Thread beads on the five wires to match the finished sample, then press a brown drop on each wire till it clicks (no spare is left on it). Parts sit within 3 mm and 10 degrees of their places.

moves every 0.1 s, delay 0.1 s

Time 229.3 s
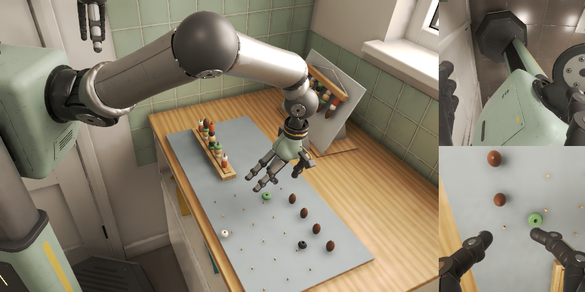C538 R548659415497600499408497460044t500468645i523603629m500529647r477603629e496549376 L424578455493598480537484409126t500576645i523426647m500426647r477426647e347517459

R506509492
hold
hold
R499499500
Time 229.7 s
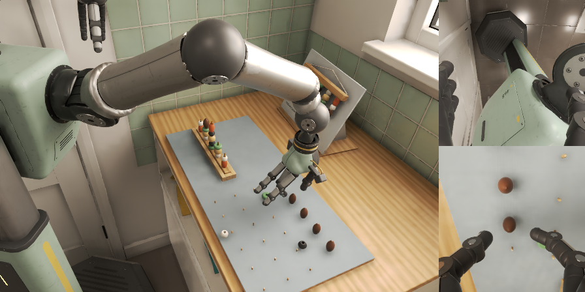C538 R553664410497600499409496460044t500468645i523603629m500529647r477603629e498552377 L424578455493598480537484409126t500576645i523426647m500426647r477426647e346517459

R500501500t500501500m500498500
R500509500t500505500m500494500
R500518500t500508500m500491500
R500518500t500511500m500489500
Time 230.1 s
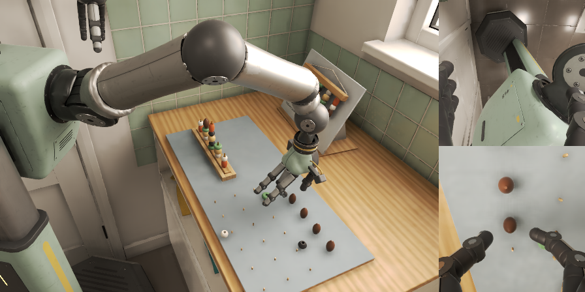C538 R553665411497600499409497460043t500468645i523603629m500529647r477603629e498553377 L423578455493598480537484409126t500576645i523426647m500426647r477426647e347517459

R499513500t500511500m500489500
R498507500t500511500m500494500
Rt500504500m500495500
Rt500499500m500498499
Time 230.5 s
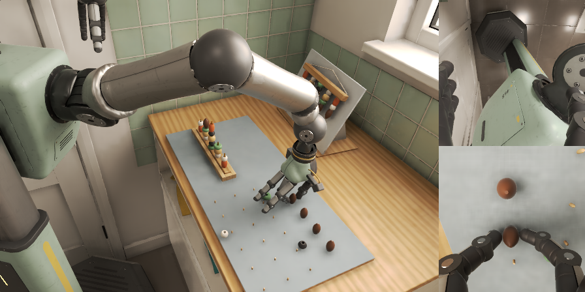C538 R553672411497600499409497460018t500480645i523603629m500516647r477603629e501556378 L424578455493598480537484409126t500576645i523426647m500426647r477426647e347517459

Rt500502499i500498502m500492497r500499501
Rt500506498i500494505m500488495r500496503
Rt500509497m500487495r500493506
R499496499i500494505r500494505
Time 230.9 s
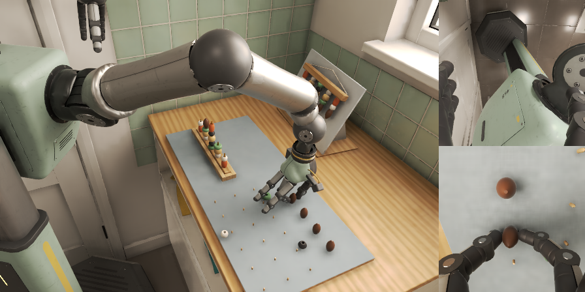C538 R553672411497600499409497460016t500480645i523601631m500514646r477601630e501556378 L424578455493598480537484409126t500576645i523426647m500426647r477426647e347517459

R499491499t500509497i500494505r500494505
R499487499i500493505r500494505
R499484499i500493505r500493505
R498480499i500493504
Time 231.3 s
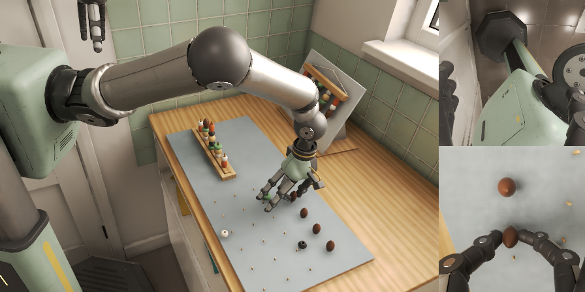C538 R553670411497600499409497460015t500481645i523595636m500514646r477595636e500554378 L424578455493598480537484409126t500576645i523426647m500426647r477426647e347517459

R496477502i500493504
R487481513i500494504r500497502
R475488525i500494503
R468490534
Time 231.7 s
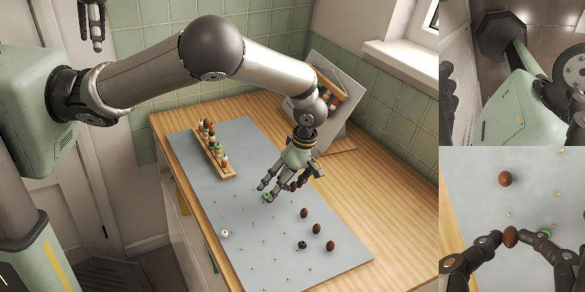C538 R551661413497600499409497460015t500481645i523585642m500514646r477589640e497550377 L424578455493598480537484409126t500576645i523426647m500426647r477426647e347517459

R464488538
R463485539i500497501
R463483538e504501505
R463483538
